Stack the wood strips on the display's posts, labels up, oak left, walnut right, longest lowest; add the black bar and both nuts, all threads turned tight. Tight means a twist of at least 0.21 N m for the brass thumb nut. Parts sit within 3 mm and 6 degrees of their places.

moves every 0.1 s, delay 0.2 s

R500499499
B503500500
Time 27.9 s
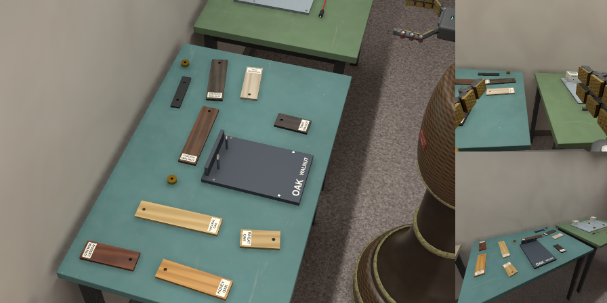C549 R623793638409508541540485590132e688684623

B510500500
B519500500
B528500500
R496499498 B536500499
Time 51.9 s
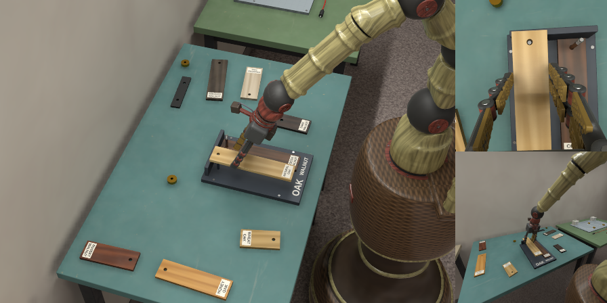C549 R501848547464593508530503595056e603712551

hold
R501502501
R501508501
R500514500500500499500
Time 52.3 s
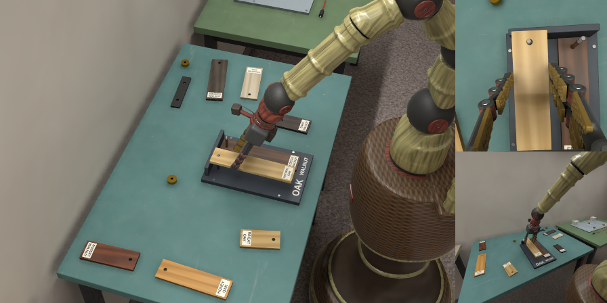C549 R502849547464593508529504596056e603712551

R499518500501500498500
R499519500501500498500
R500517500501500498500
R501512501501500498500
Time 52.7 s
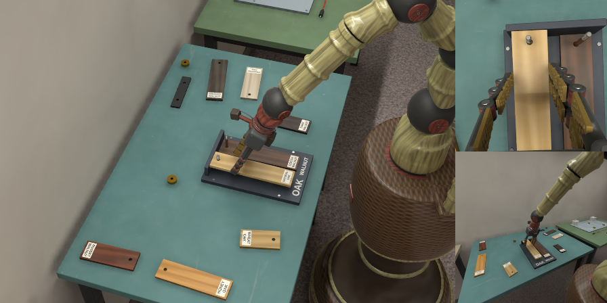C549 R501856547466593509530502596056e597716550

R501507501501500499514
hold
R502500501
hold
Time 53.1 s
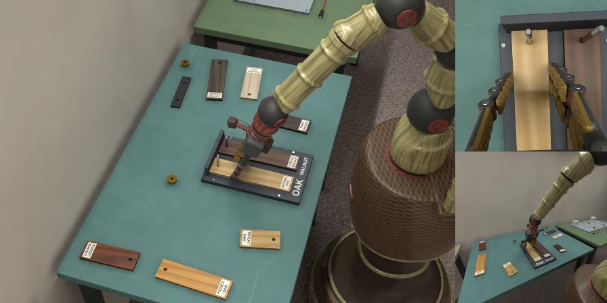C549 R501861547468594510529500596056e593718549

R501499501
hold
hold
hold
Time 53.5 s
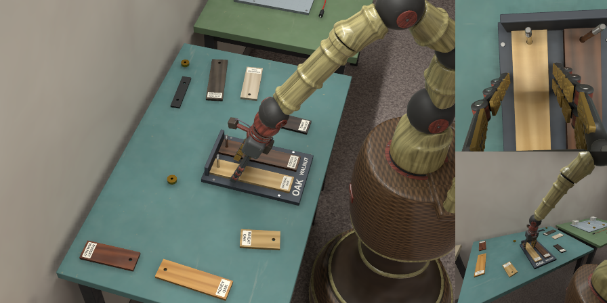C549 R501862547467594510529500596070e594718549

R501491500e504500501
R500483497
R495475485
R488473469
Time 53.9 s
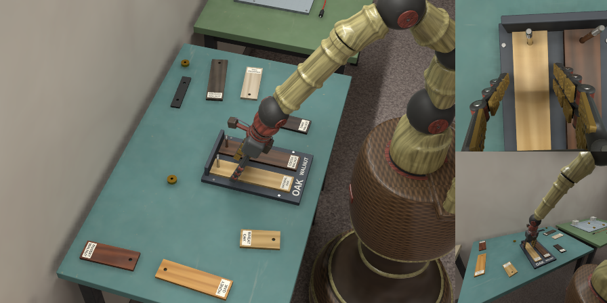C549 R501859546467594510529500596070e596717549

R480481452500501500500
R475492441
R474501436499501500500
R474503436499501501500
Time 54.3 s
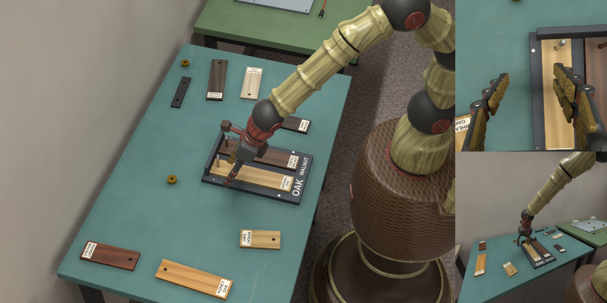C549 R493852529468594511531499595071e593717543

R475504436499501501500
R475505436
R475505436
R474505436499501501500
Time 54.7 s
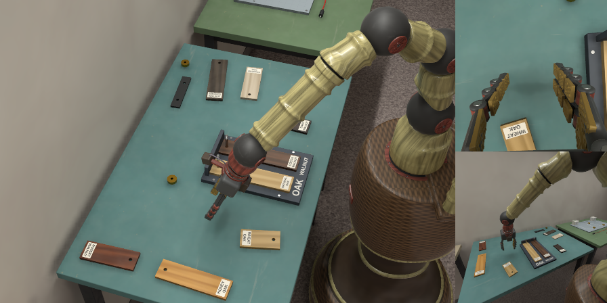C549 R482854502468594512532499595070e581725530

R474505437
R475505439
R479503447499500501500
R483502458
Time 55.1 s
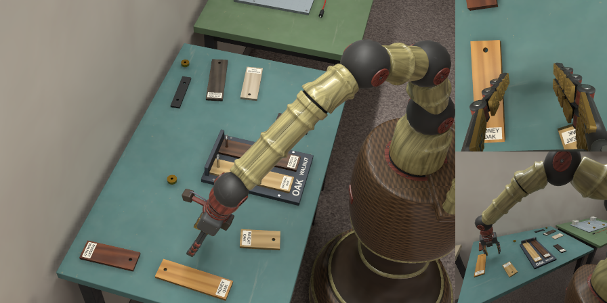C549 R470857475468594512533499594070e570737515

R489501472
R493500484499500501500
R497498493
hold
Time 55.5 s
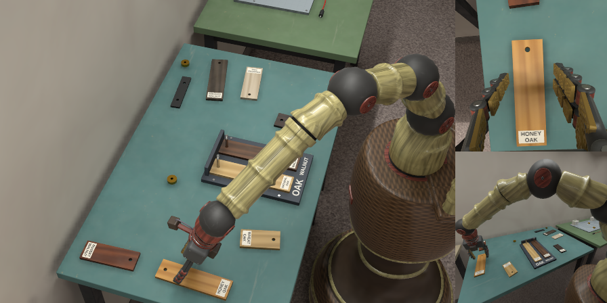C549 R465859461468594513534499594070e565744507

hold
hold
hold
hold
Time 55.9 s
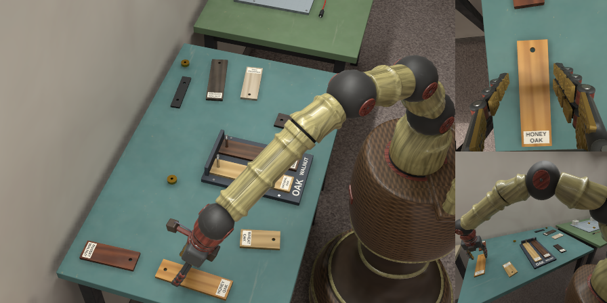C549 R464859461467594512534500594070e565745506

R501498502
hold
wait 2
R501506503
R502513505499500500460
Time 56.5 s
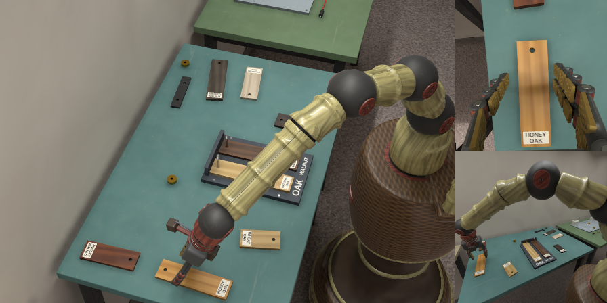C549 R464859461467594512534500594070e565744507

R502517505500500500460
R501513502500500500460
R502507500
hold
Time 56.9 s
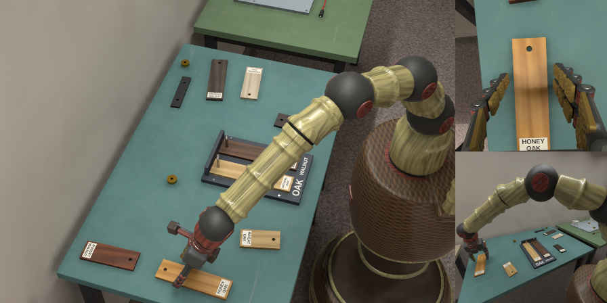C549 R464865462467594512534500594070e563747506

R501497501500500501460
R501498501500500500460
R501498501500500500490
R501498501500500500490
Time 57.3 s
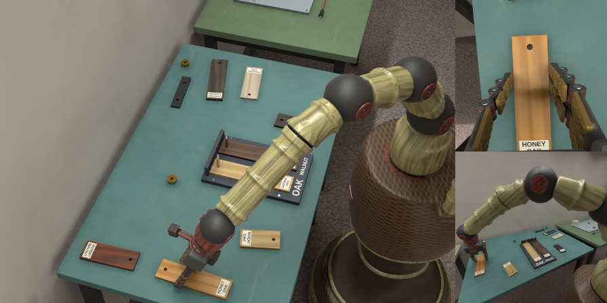C549 R465866462467594512534500594057e563747506

R501498501500500500490
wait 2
R501494502
R503490505
R506485514
R511483526499499501500
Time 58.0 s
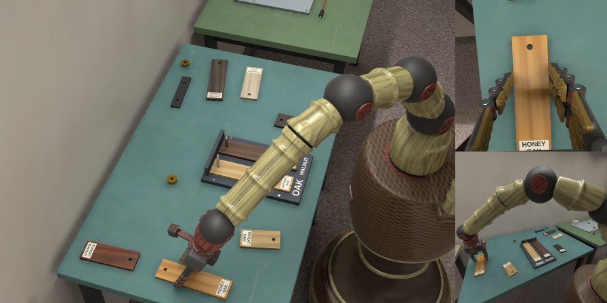C549 R465865462467594512534500594056e564746506

R516480540
R521480550
R522480556500500500500
R523481558
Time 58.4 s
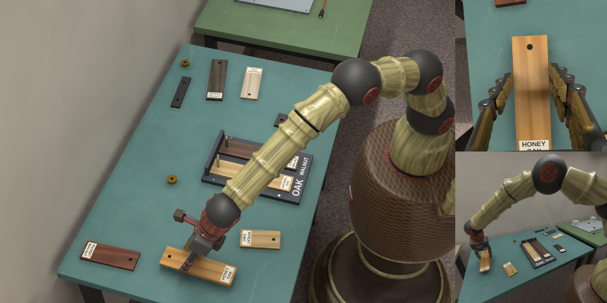C549 R469859474466593511533501594056e571735516

R524481559500499500500
R524481560
R524482560
R523481560500500500500
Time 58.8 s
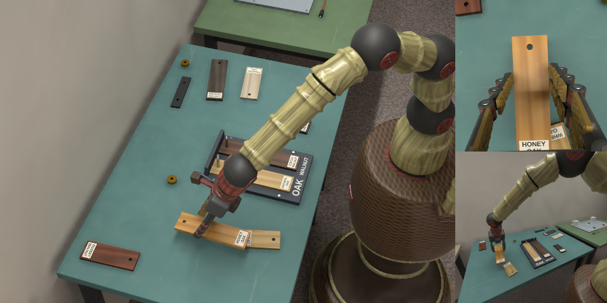C549 R479851498465593509531502595056e583723531

R523481560
R524482560501499500500
R523484558501499500500
R522487555
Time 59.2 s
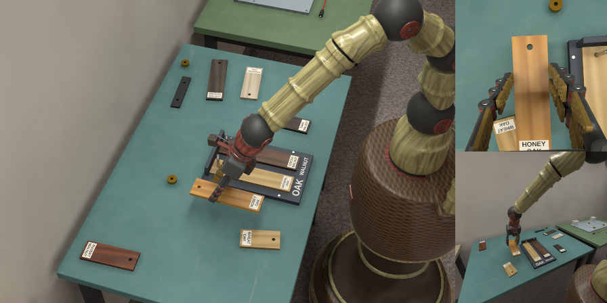C549 R489844522464593508531504595056e596714544

R519494548500500500500
R515500538
R509505524
R504507512501500500500
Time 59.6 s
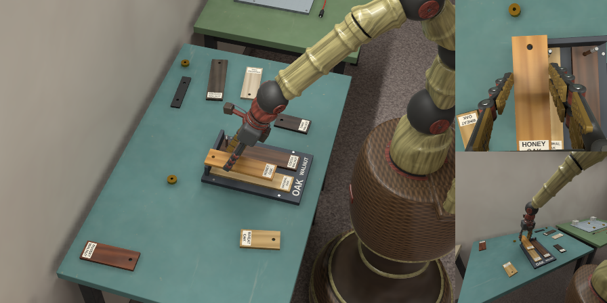C549 R498841543463593507530504595056e605710551

R501505504
R501501501
hold
R502498501
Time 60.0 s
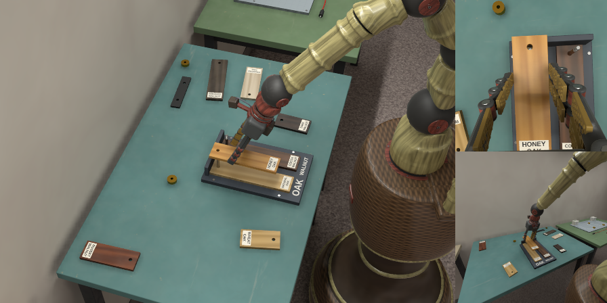C549 R499844548463593508529503596056e605711551

hold
hold
R501502501
R501505501
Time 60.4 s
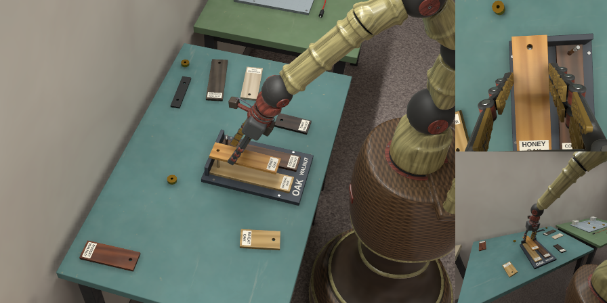C549 R499843548463593508529503596056e605711551

R501507501
R501507501
R502507501
R502507502
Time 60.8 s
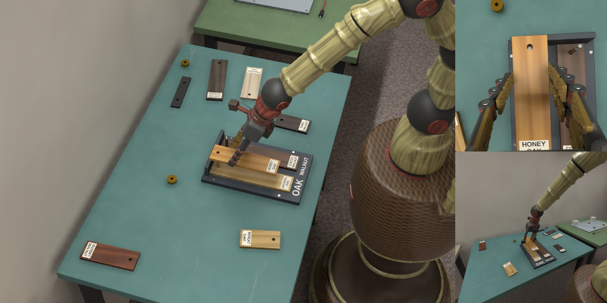C549 R500847548463593508530503595056e603712551

R502504502
hold
hold
R501502501
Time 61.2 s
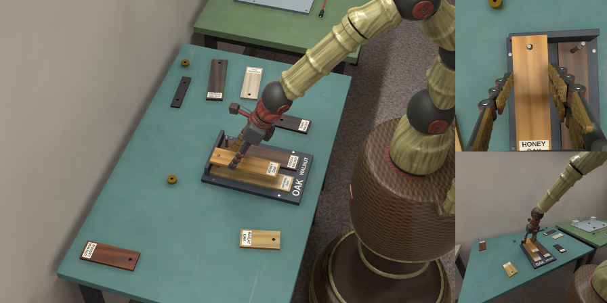C549 R500849548463593508529504596056e602712551

R501507501
R500512501500501499500
R499514501501500498500
R499515501502500498500
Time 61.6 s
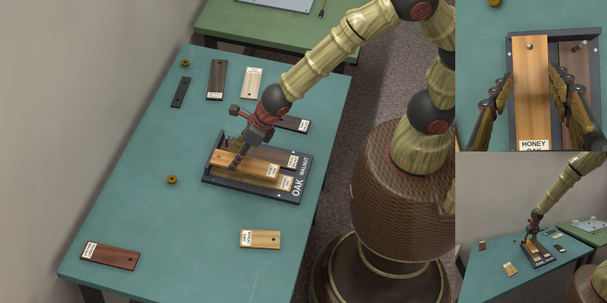C549 R500852548463593508529504596056e600714551

R500513500502500498500
R501509500
R501506501500500499514
hold
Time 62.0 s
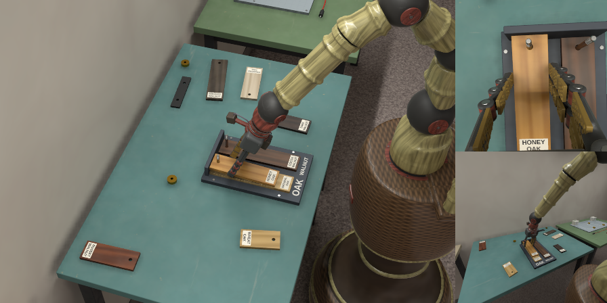C549 R499858548467594510529500596056e595716550

hold
R501498501
hold
hold
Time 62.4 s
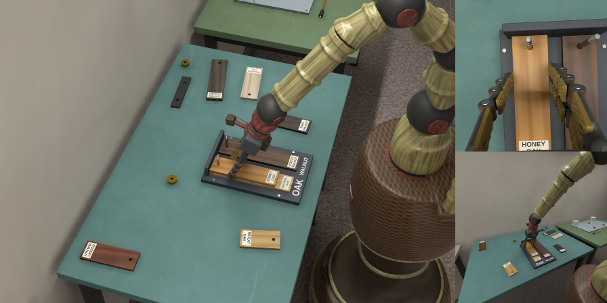C549 R499859548467594510529500596058e594717550

hold
hold
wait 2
R501491501
R501482502500501500500
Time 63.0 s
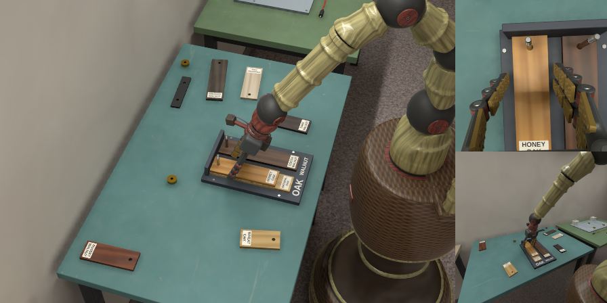C549 R499859548467594510529500596071e594717550

R500468508500503500500
R499460517499506499500
R496461534498511498500
R494471551497517497500
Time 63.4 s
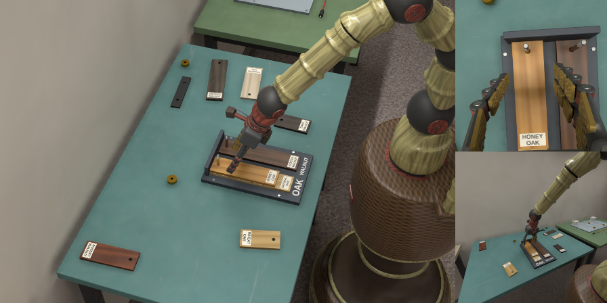C549 R499848551467594511533501594071e600712551

R491488563498522497500
R490501568498524497500
R491510570499524497500
R491512570500524498500
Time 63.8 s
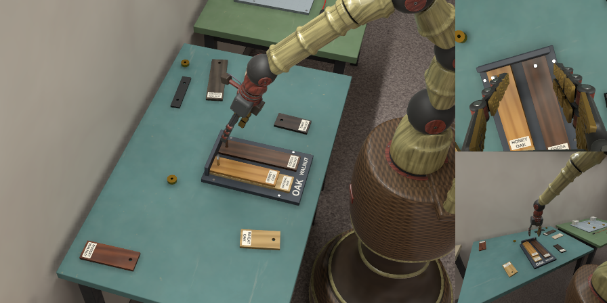C549 R496842574475596515558502581071e597712557

R491512570501524498500
R491513570501525499500
R491513570502525499500
R491514569502524500500
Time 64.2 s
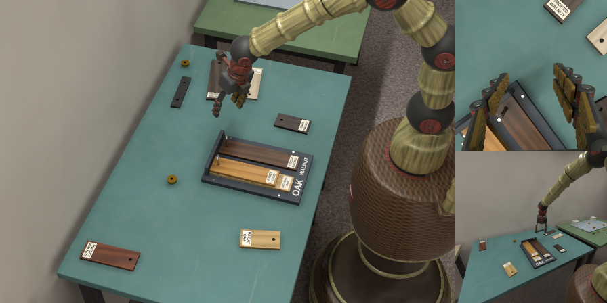C549 R492847602484597521582501557071e585717567

R491513569503524500500
R491513569504524500500
R491512568504524501500
R491512565505523501500
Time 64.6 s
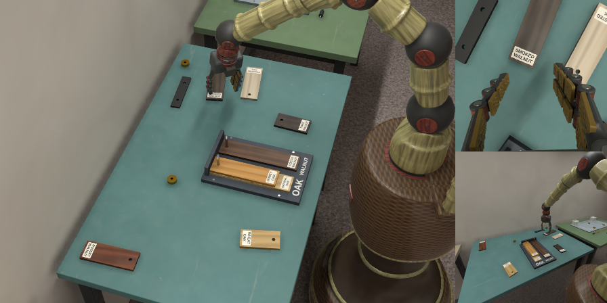C549 R488853631494596527597499526071e573726579

R493510556505520501500
R494508545505516502500
R497505531504511502500
R498503518503507501500
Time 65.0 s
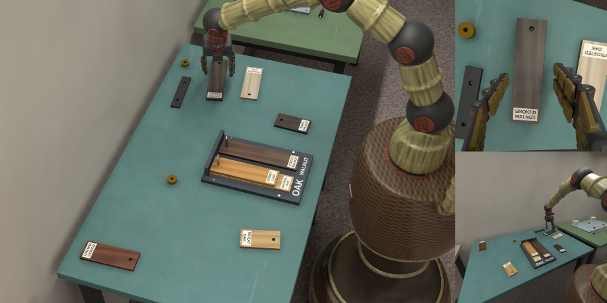C549 R485858654502595532600499498071e565737590

R499500508
R501499502501501500500
R501498500
hold
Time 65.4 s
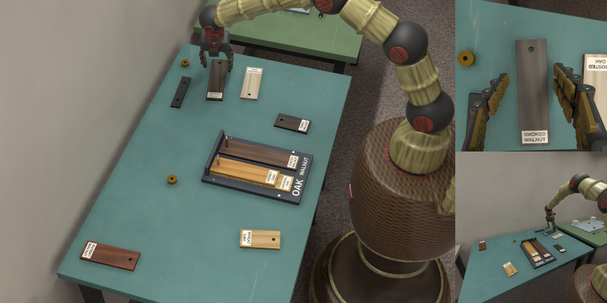C549 R484859659503594534600500491071e563740592

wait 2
R501499498
R501498497
R501498497
hold
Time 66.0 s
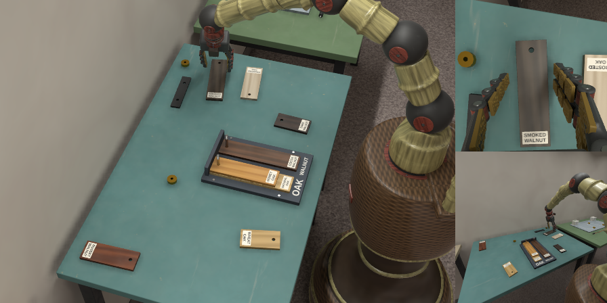C549 R484859659503594534600500491071e563740592

hold
hold
R502506500
R503513501500500500460
R503517501500500500460
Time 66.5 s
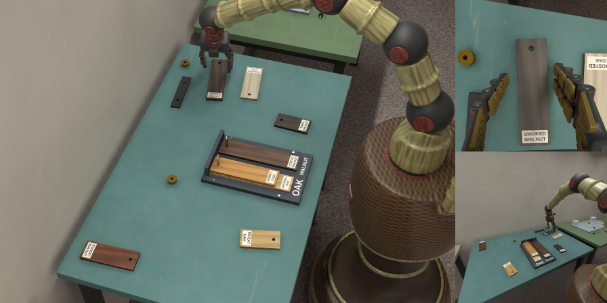C549 R484859659503594534600500491071e562740592

R501513500500500501460
R501506499
hold
R501498499500500500460
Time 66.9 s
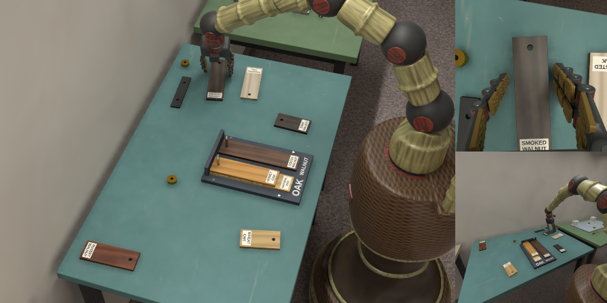C549 R485866660503594534600500491068e561743594

R501499499500500500460
R501499499500500500490
R501499499500500500490
R501499499500500500490
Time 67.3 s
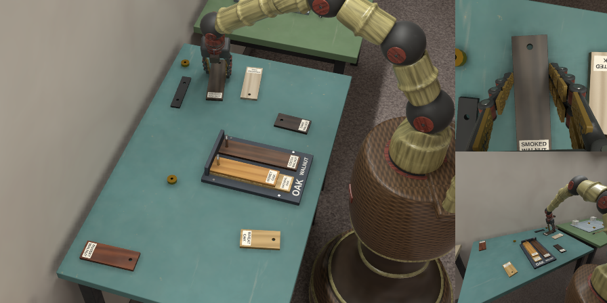C549 R485866659503594534600500491056e561743594

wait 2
R501495499
R502491496500499500500
R504486486501494501500
R507483474501489501500
R511480459500483500500
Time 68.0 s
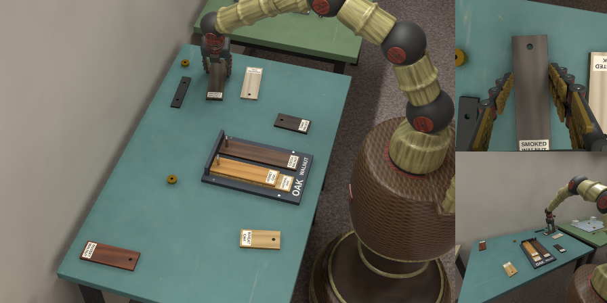C549 R485864659502594534600500493056e563740592

R513479448500479500500
R515481440500476500500
R516481438500474500500
R516481437499473500500
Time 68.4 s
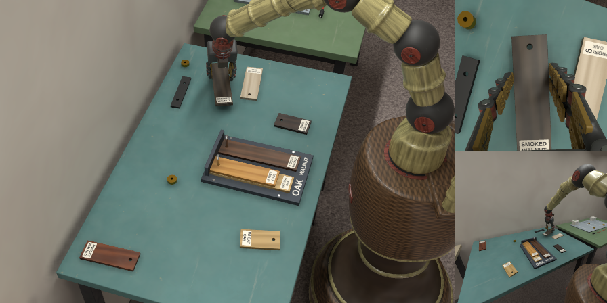C549 R489857641492594535598501519056e574727580

R516481437499473500500
R516482437499474500500
R516482437499474500500
R516482437498473500500
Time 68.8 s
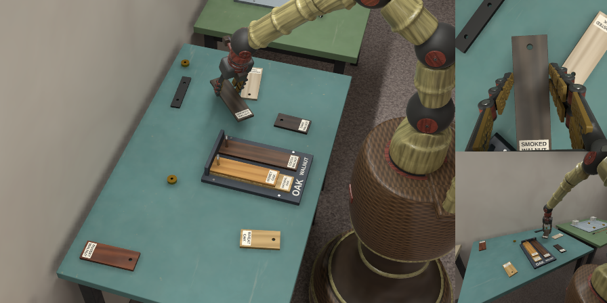C549 R495850615479593530584501554056e589717568

R516482437498473500500
R516484438498473500500
R515487441499474500500
R513494449499478500500
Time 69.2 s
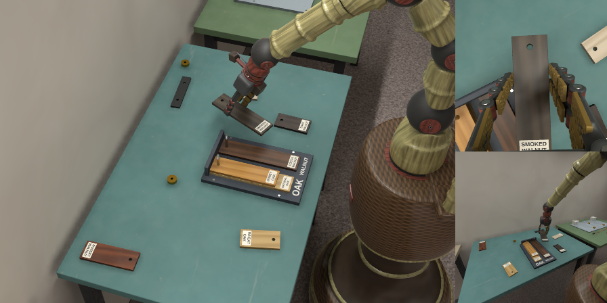C549 R501843589469593519558502581056e603709560

R510500460498483500500
R506506475498489500500
R502508488499494500500
R501506497499498500500
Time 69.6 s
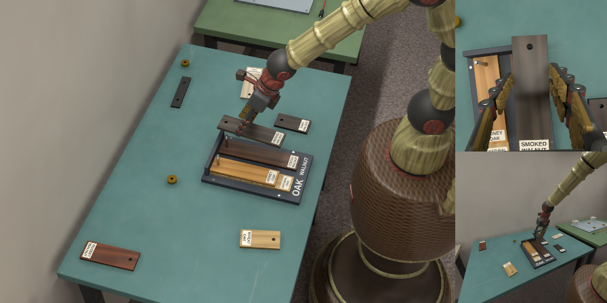C549 R506842569465593509533503594056e609707557

hold
hold
hold
hold
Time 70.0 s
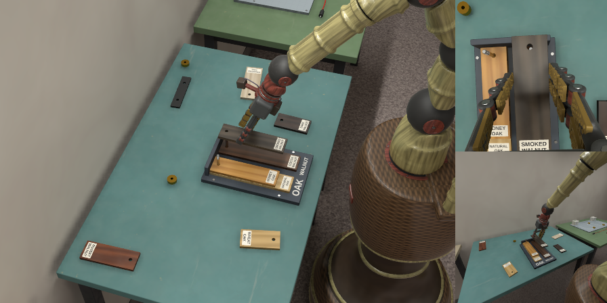C549 R506844567464593507530504595056e608708557

hold
R500498502
hold
hold
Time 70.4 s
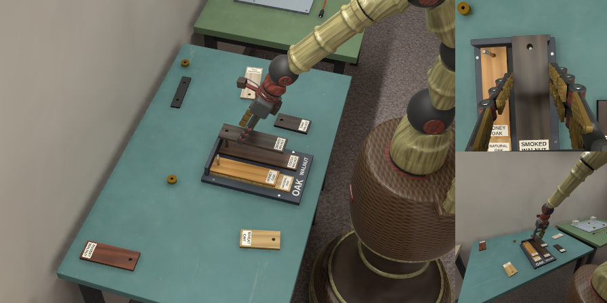C549 R506844568464593507530504595056e608708557

hold
R502501501
R502504501
R501507501
R501508500
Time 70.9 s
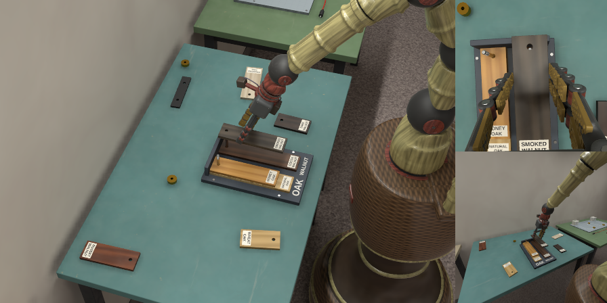C549 R506845568464593507530504595056e607708557

R502508501
R502507501
R502504501
hold
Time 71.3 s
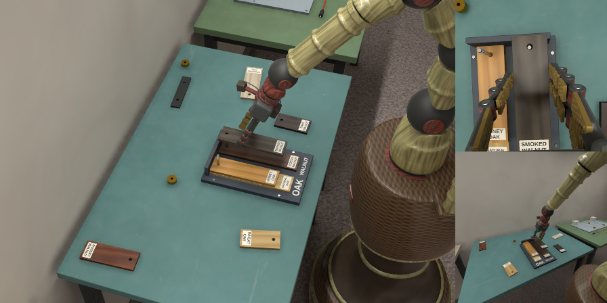C549 R506848568464593507530504595056e605709557

hold
hold
R501503501
R501508501
R500512501501500499500
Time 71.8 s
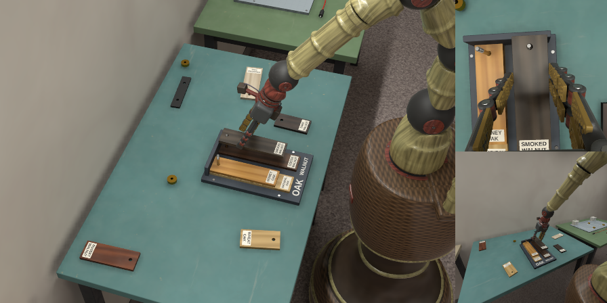C549 R506849568464593507530504595056e604709557

R499514501501500498500
R500514500501500498500
R500513500501500498500
R501509500
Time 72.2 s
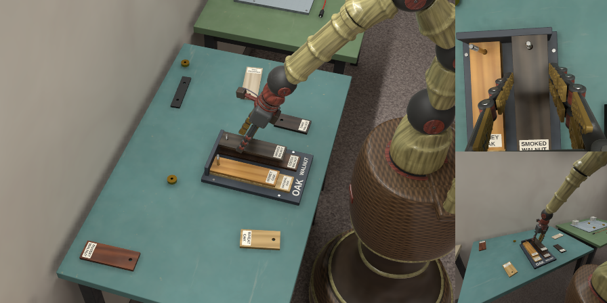C549 R506855568466594508530502595056e599712557

R501505500501500499514
hold
R501500501
hold
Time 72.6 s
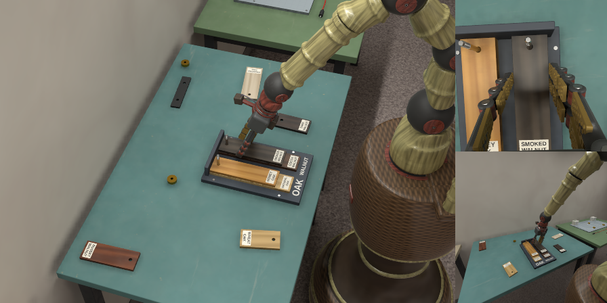C549 R506859568468594510530500595056e596713557

hold
hold
hold
R501498500
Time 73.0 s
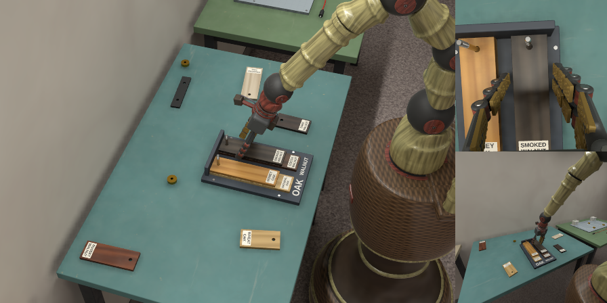C549 R506860568468594510530500595070e596714557

hold
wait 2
R501491502499501500500
R501484506498503500500
R503480522493510499500
